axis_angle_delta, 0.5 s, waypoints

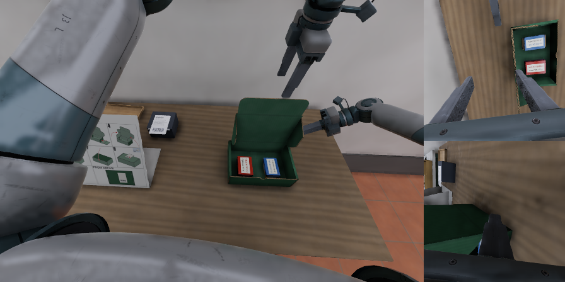R 610 -272 86, -9 81 -57, 6 -57 -82, 0. L 592 -144 342, 14 1 -99, -98 -11 -14, 81. Base. Head 9 54. Camera 125 10 641, 57 9 -81, 16 -99 0

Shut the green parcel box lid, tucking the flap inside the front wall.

right position: -2.5 6.5 -5.7; rotation: -0.24 -0.53 0.81 0.1
left position: 0.0 0.0 0.0
base: 0.0 0.0 0.0
head: -0.1 0.0
